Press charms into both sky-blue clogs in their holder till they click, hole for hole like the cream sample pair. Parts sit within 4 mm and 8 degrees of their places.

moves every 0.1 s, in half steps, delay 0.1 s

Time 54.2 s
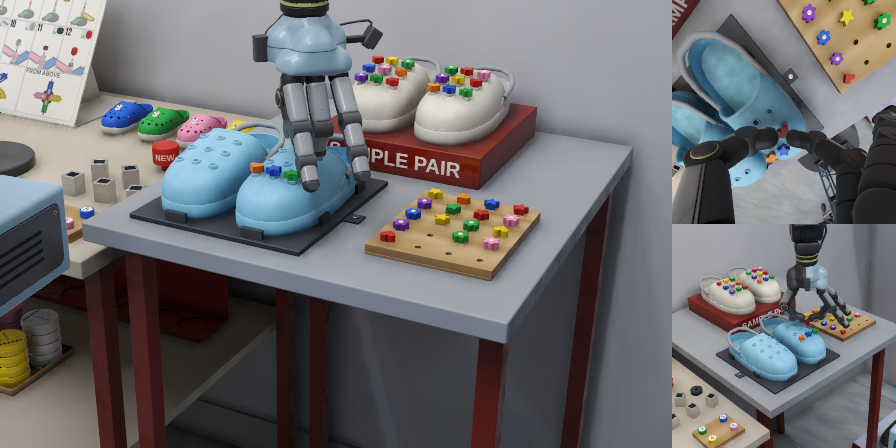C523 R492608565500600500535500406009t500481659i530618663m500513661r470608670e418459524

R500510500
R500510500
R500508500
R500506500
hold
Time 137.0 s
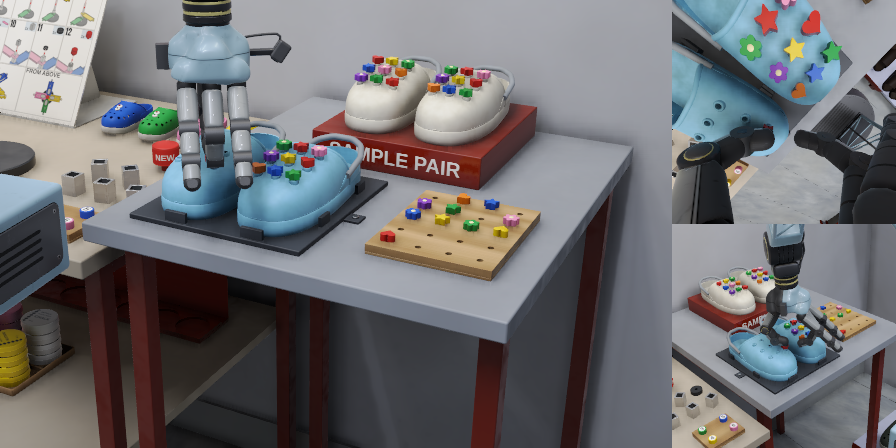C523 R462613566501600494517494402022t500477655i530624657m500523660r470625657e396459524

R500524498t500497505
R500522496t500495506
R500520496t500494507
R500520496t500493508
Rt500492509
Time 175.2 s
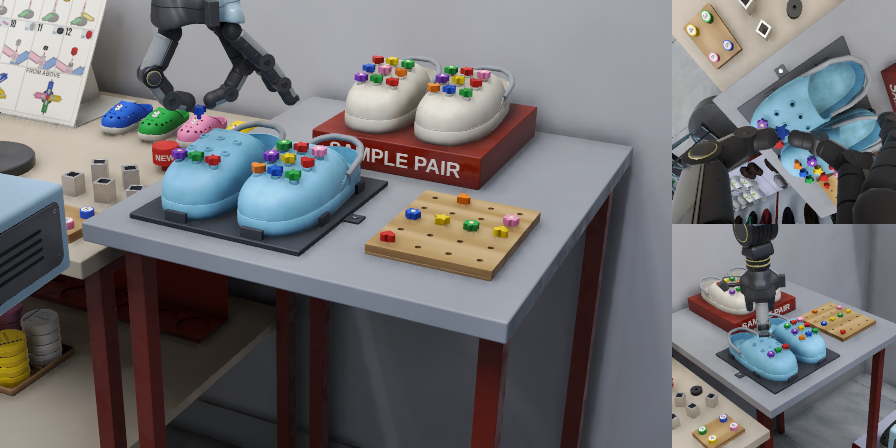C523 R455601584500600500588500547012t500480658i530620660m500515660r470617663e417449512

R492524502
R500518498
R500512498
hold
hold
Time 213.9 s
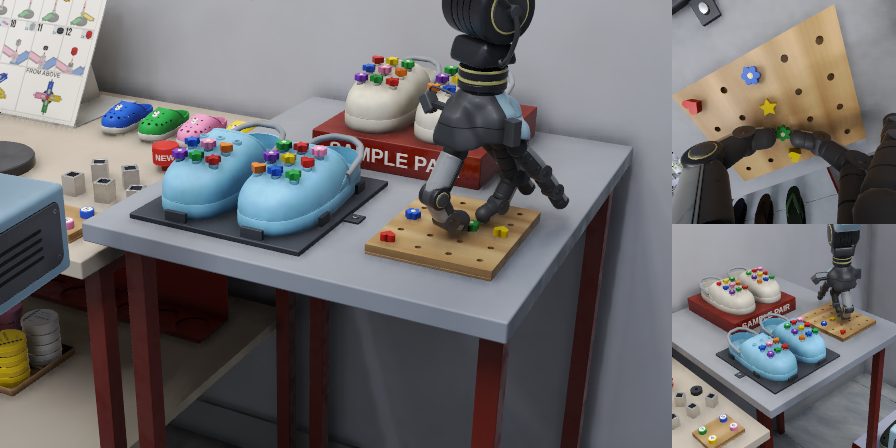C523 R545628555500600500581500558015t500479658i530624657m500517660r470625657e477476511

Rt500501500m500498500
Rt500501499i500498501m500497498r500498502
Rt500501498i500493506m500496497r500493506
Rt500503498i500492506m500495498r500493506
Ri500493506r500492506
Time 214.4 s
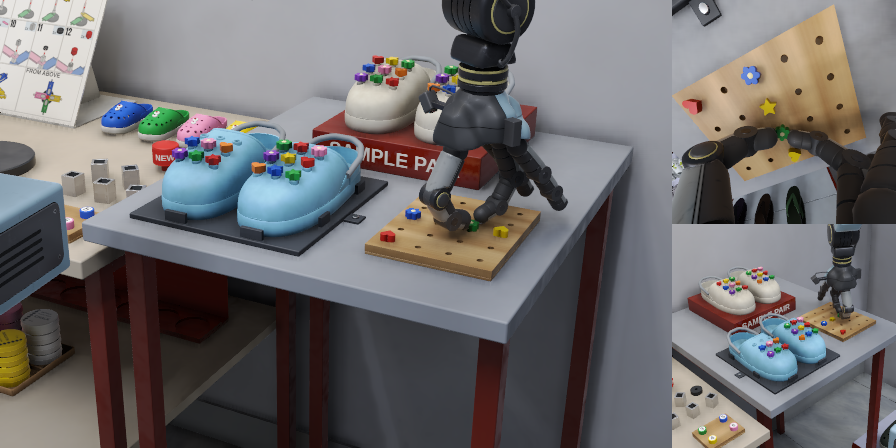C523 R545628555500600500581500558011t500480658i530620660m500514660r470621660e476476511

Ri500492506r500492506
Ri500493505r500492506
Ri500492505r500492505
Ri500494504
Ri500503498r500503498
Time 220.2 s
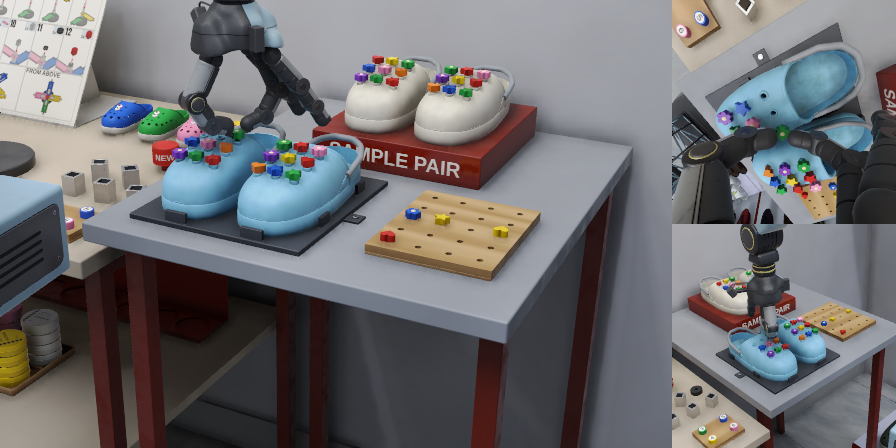C523 R468609586501600500583499556011t500480658i530615665m500514661r470616664e427456517

hold
R498502500t500502499i500503497r500503497
hold
Ri500503497m500497499r500503497
R500500500t500501499i500501500m500498499r500501500
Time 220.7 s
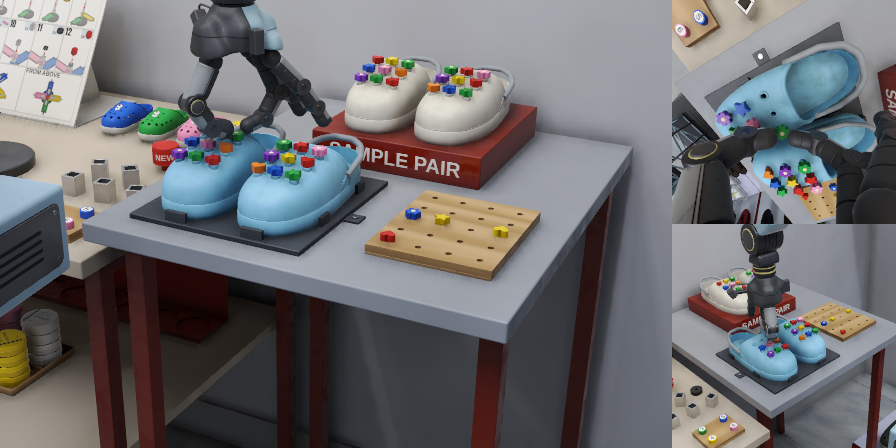C523 R468610586501600500583499556011t500480658i530617662m500514661r470618662e427456518

Rt500501500i500498502m500499500r500498502
R500498500t500499500m500501500
hold
Rt500498500m500502500
Rt500496500i500504497m500506500r500504497
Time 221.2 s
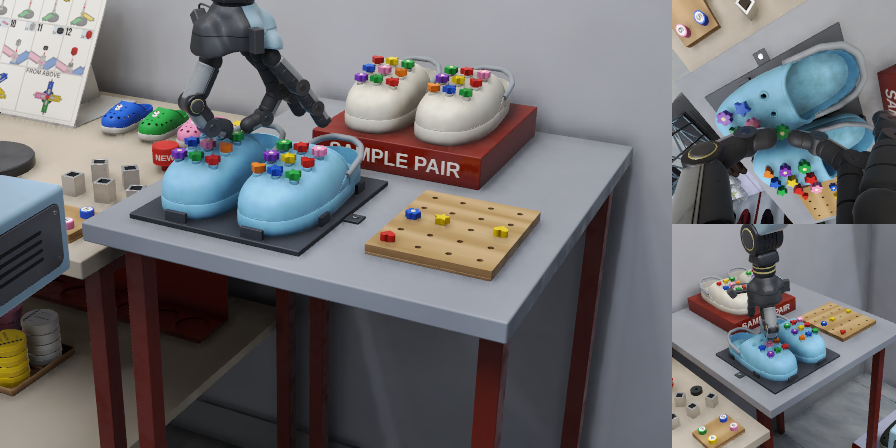C523 R468609586501600500583500556013t500479658i530616664m500515661r470616664e427456518

Rt500495500i500506495m500508500r500506495
R500498500t500497500i500507495r500506495
R500496500i500505496r500504496
R500494500m500501499r500503497
R504492502502500500500i500501499
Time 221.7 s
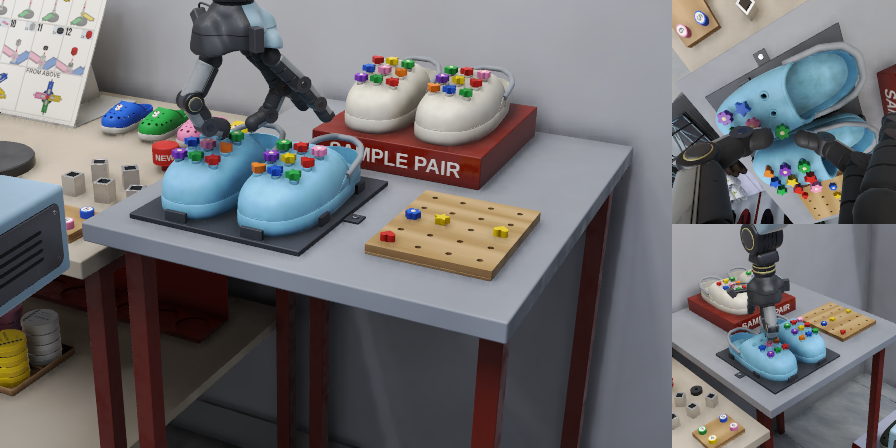C523 R468609586501600500583500556025t500475658i530624658m500523661r470623658e427456517

R510490505502500498500
R516492509504500494500
R517496513504500492500
R515500511504500494500
R512504509504500496500
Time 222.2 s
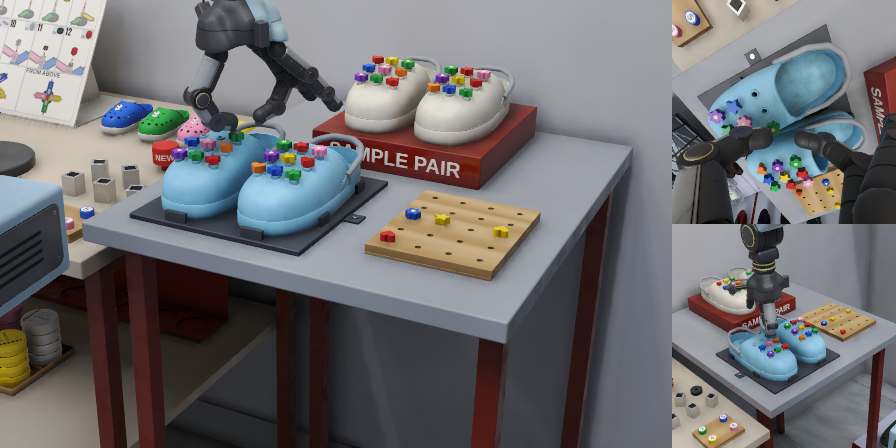C523 R471607588504600503582495556025t500475658i530624657m500523660r470624657e426455517

R508510504
R502516502500500498500
R500518500
R500520500
R500522500
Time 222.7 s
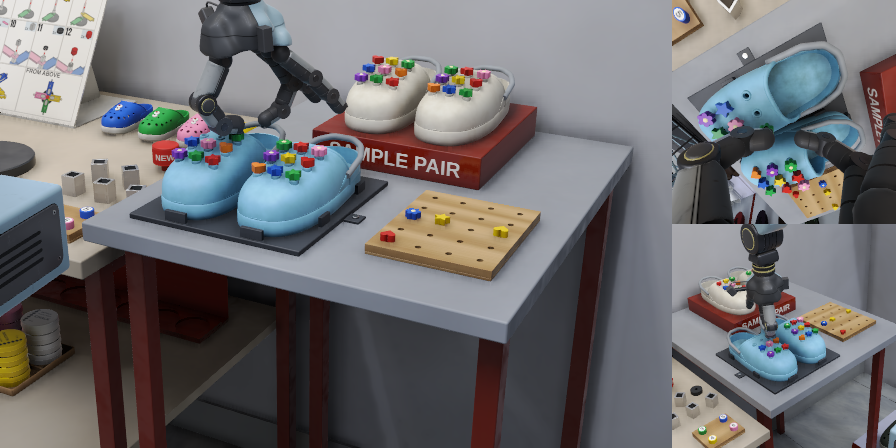C523 R472609589505600504582494556022t500477656i530624657m500523660r470624657e427456518

R500524500
R500524500t500496505
Rt500494506
Rt500493508
Rt500492509
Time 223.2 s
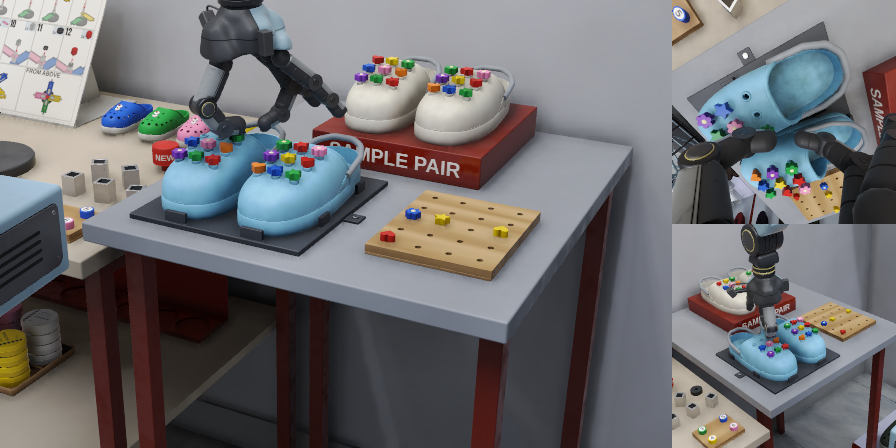C523 R472610589505600503582494556020t500479653i530624657m500523660r470624657e427457519

hold
R500516500t500491510
R500502500t500490510
R502484498t500489511
R507470490502504498500t500489509
R517462477502512498500
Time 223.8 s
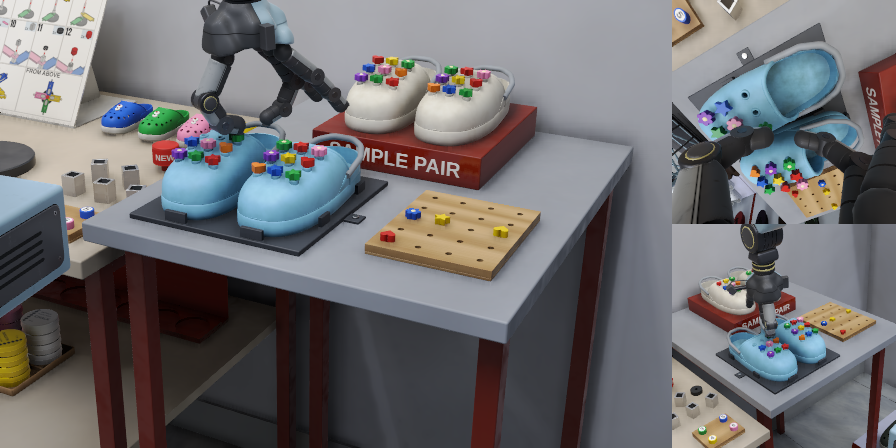C523 R473608589505600503583494556026t500473662i530624657m500523660r470624657e427456518

R543468456500530500500t500501498
R564480440498552502500t500506494
R576498426498570504500
R581506423500580504500t500504496
R579512424500584502500
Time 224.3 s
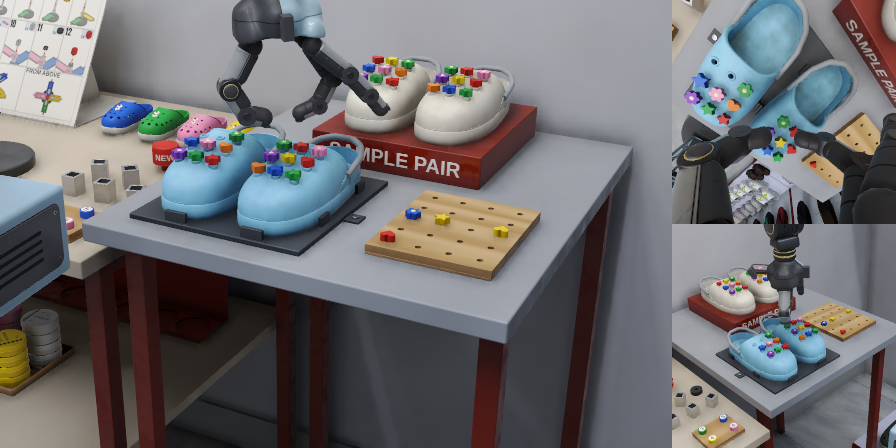C523 R486603576505600501598495520026t500473659i530624657m500523660r470624657e428452513

R576516428500584502500
R574522428500584504500
R574524428500584504500
R572530430502580502500
R568536434502572502500
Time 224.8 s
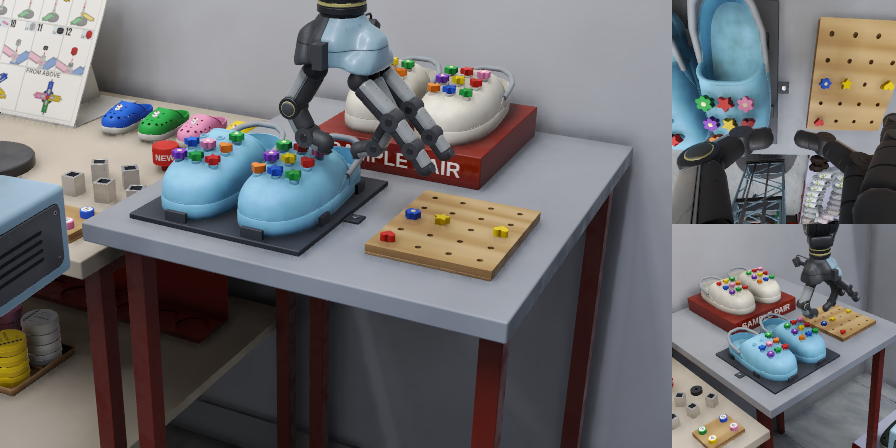C523 R505608557501600499586499448025t500475658i530624657m500523660r470624657e434455515

R562542442502560502500
R551546451500546500500
R534546468500528500500
R519544481500514500500
R511536491
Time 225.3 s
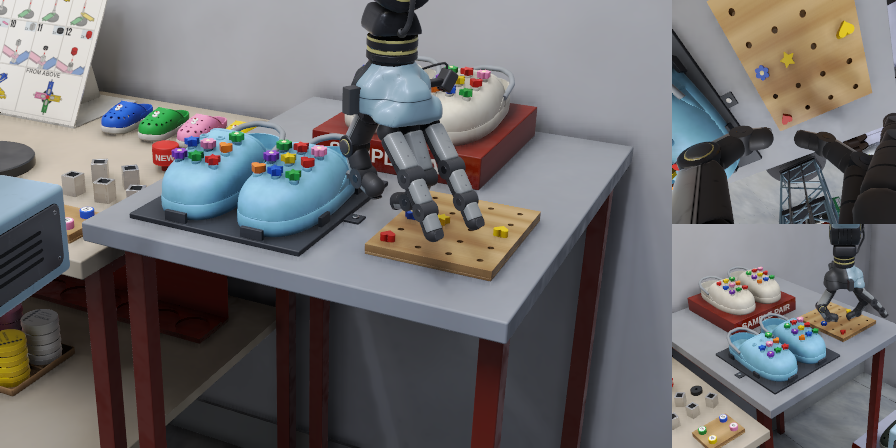C523 R518618545499600500557500418025t500475658i530624657m500523660r470624657e444462519

R504528494500502498500
R500516498
R500510500
R500506500
hold
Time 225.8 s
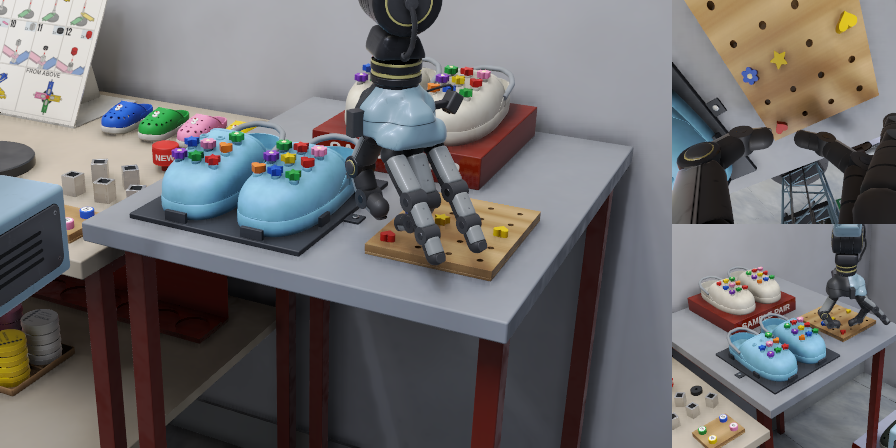C523 R519624544500600500556500417025t500475658i530624657m500523660r470624657e448466521

hold
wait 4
R498504500
R498510502500498500500
R498516502
R500516502
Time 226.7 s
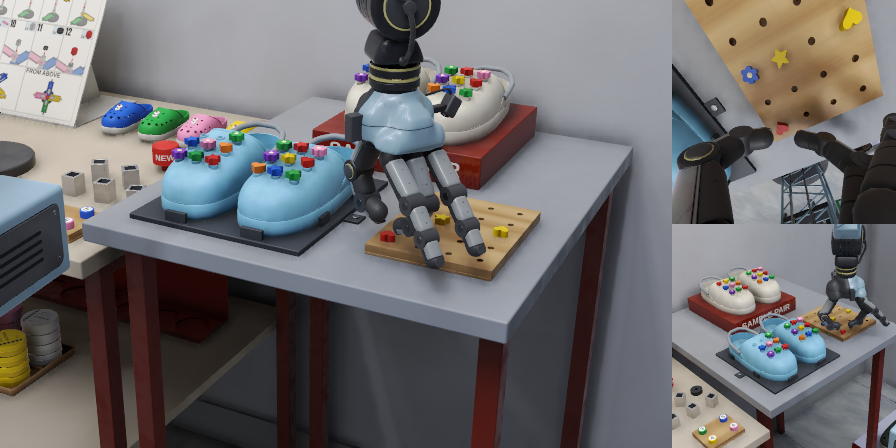C523 R518625545500600500556500417025t500475658i530624657m500523660r470624657e448466521

R500512500
R500508498
R500506498
hold
hold
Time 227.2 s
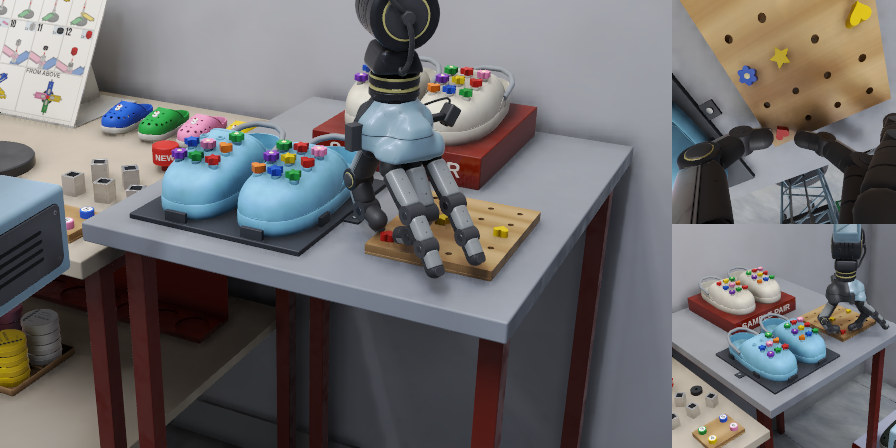C523 R518628545500600500556500417025t500475658i530624657m500523660r470624657e449468522

hold
Rt500502500m500497500
Rt500504500m500495500
hold
Rt500504500m500495500
Rt500504500m500495500
hold
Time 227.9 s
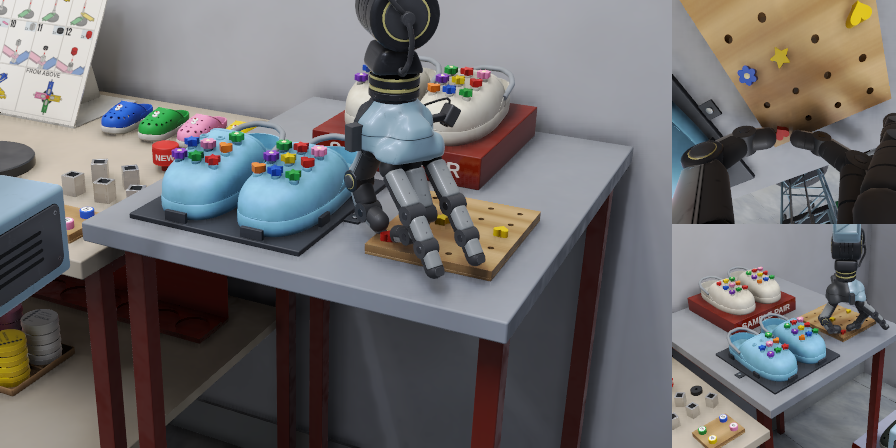C523 R518628545500600500556500417015t500479658i530624657m500517660r470624657e450468522

Rt500504499m500495500
Rt500504499m500495500
Rt500499500m500499500
Rt500501499i500497502m500497498r500497503
Rt500501498i500493506r500495505
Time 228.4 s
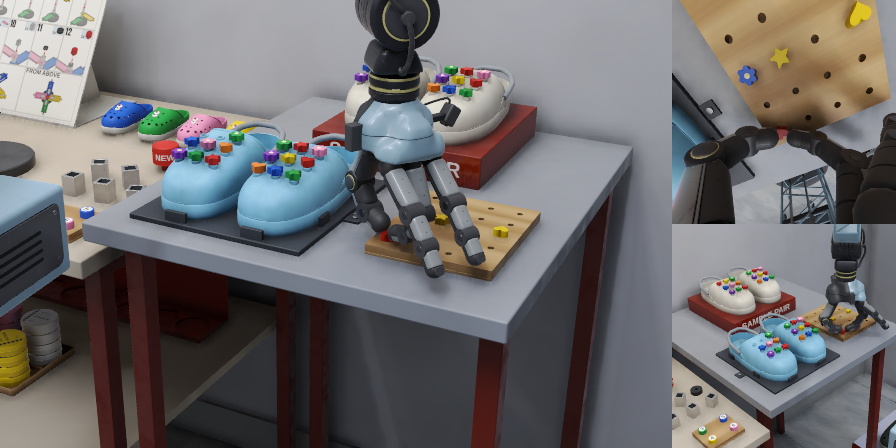C523 R518628545500600500556500417009t500481658i530624657m500513661r470624657e450468522

Rt500503498i500492506m500496498r500493506
Ri500492506r500492506
Ri500492506r500492506
Ri500493505r500492506
Ri500503498r500503497
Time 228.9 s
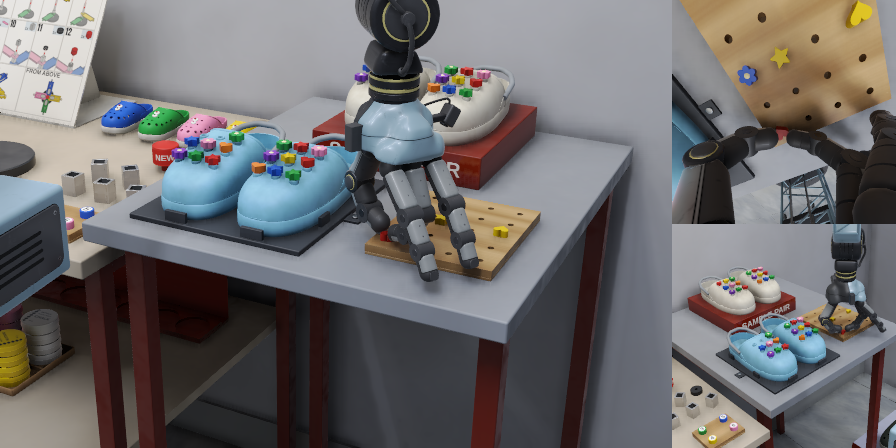C523 R518628545500600500556500417009t500481658i530613666m500513660r470614666e450468522

Ri500503498r500503498
hold
Ri500503498r500503497
Rr500503497
Ri500503497
Ri500503497r500503497
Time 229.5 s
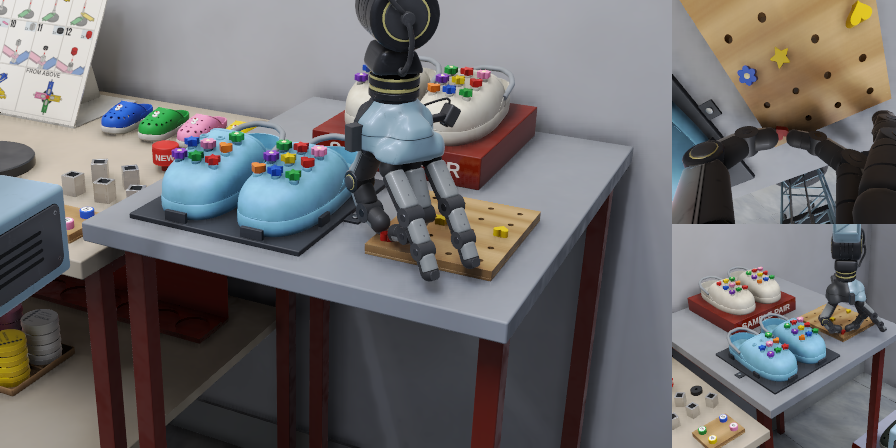C523 R518628545500600500556500417009t500481658i530617664m500513660r470617663e450468522

hold
hold
hold
R500496500
R500494500
R500488500
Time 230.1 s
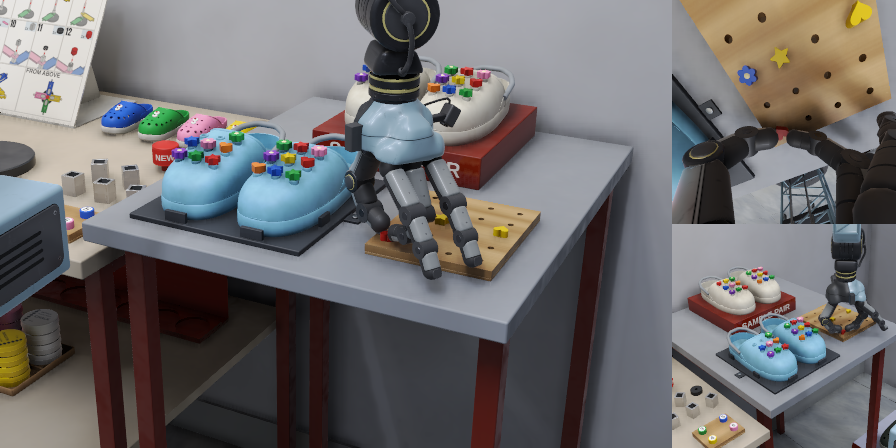C523 R518628545500600500556500417009t500481658i530619661m500513660r470620660e449468522

R500480500
R498466502
R496452504500496500500
R483438513500482500500
R469430522500464500500
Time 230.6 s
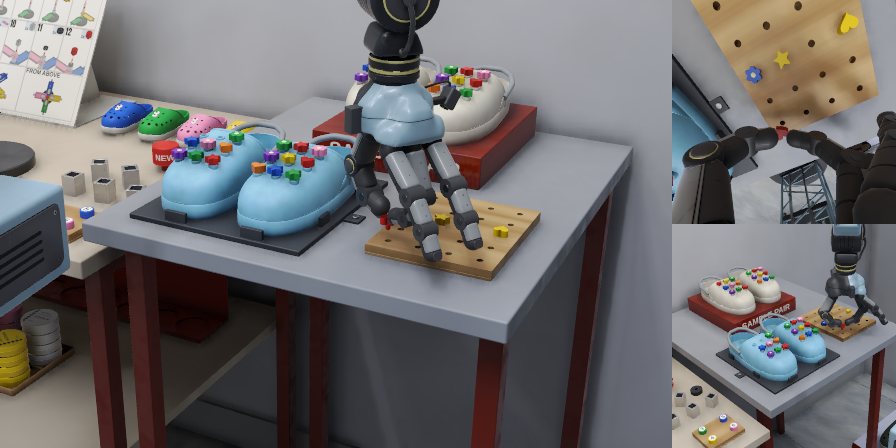C523 R518621545500600500557500418009t500481658i530619661m500513660r470620660e446464520

R456434533500442500500
R447446541498426502500
R443462545498418502500
R443470545500418500500
R444478541500418500500
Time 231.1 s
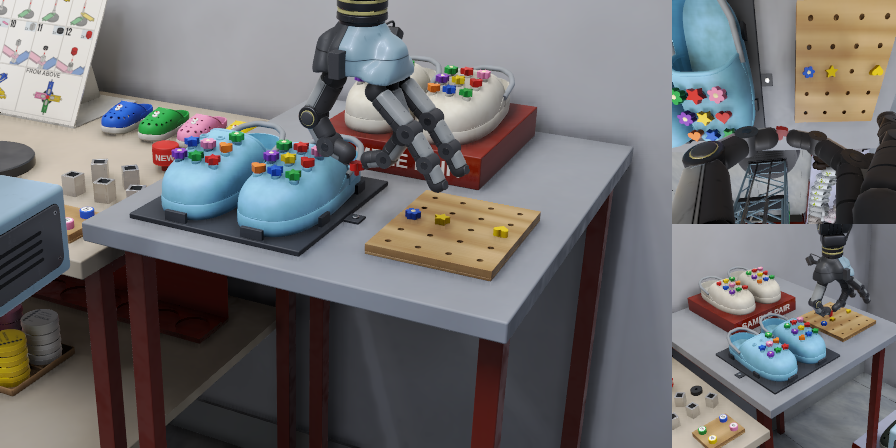C523 R507607553500600500590500456009t500481658i530620661m500513660r470620660e438454512

R448480539500418502500
R447486541500418502500
R450486539500420502500e493488490
R448488539500420500500
R447490541500418500500
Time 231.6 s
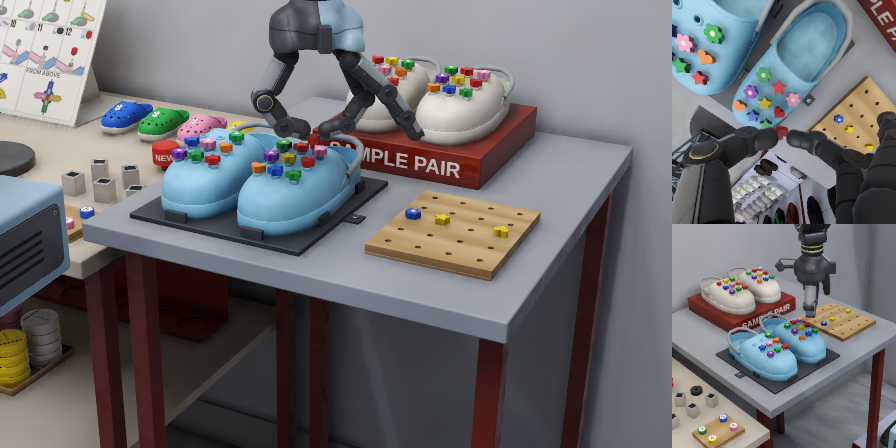C523 R494602563500600500596500526009t500481658i530620661m500513660r470620660e436450507

R447492541500418500500
R448492539500418502500
R445492541500420502500
R445494541500420500500
R443496543500418500500
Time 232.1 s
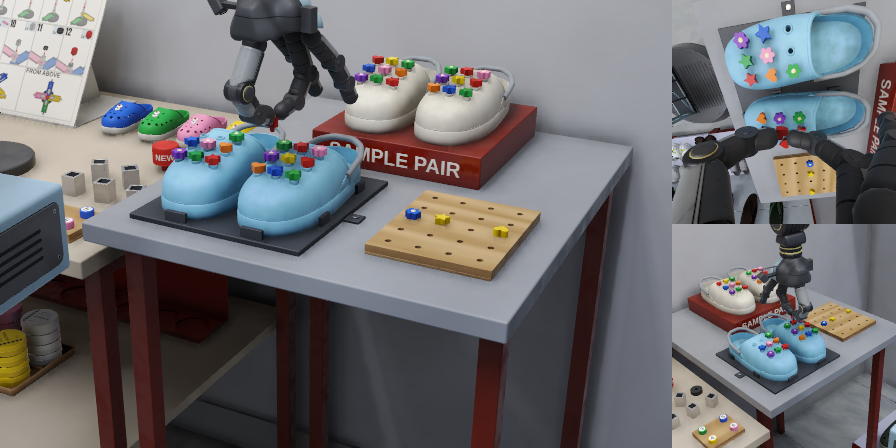C523 R480600573500600500555500583009t500481658i530620661m500513660r470620660e435449505

R441498545500418500500
R441500545500424502500
R443500545500432502500
R447504541502442502500
R452508537502452500500
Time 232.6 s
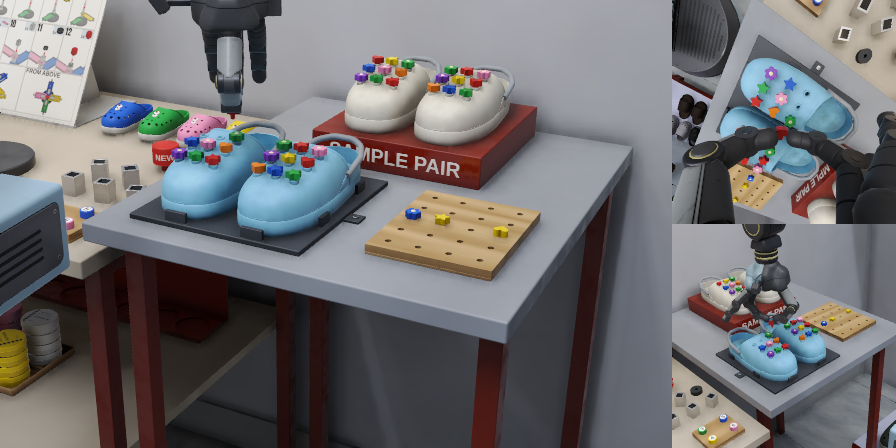C523 R466599584500600499490501600009t500481658i530620661m500513660r470620660e436450507

R460512530500466500500
R464514526500478500500
R477518517500490500500
R487518509502496500500
R496514504
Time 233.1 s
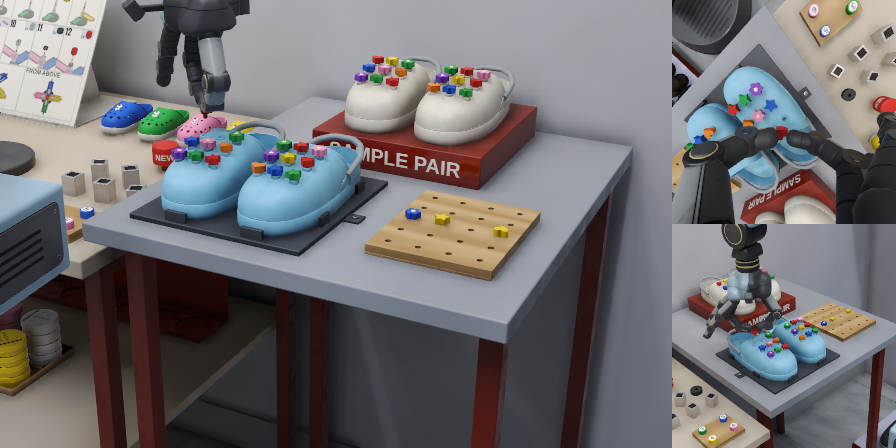C523 R456602592500600500463500593009t500481658i530620661m500513660r470620660e435453511

R498510502
hold
hold
hold
hold
hold
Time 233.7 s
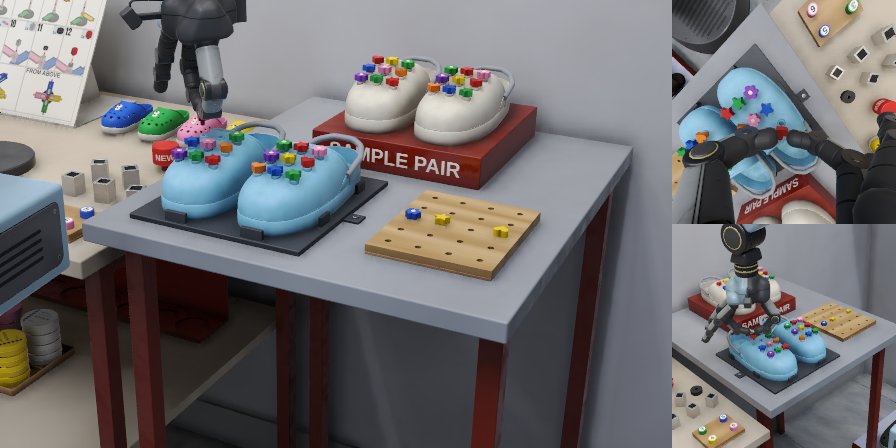C523 R455605592500600500463500593009t500481658i530620661m500513660r470620660e435454512

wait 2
R500504500
R502510500
R502514500498498500500
R502514502
R500510502
R500510500
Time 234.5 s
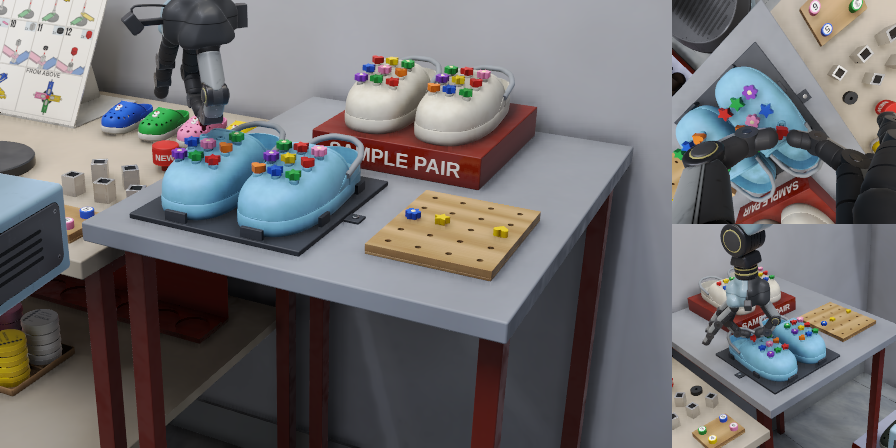C523 R456607593500600500462500592009t500481658i530620661m500513660r470620660e436455514

R500508498
R500510498
R500508500
R500508500
hold
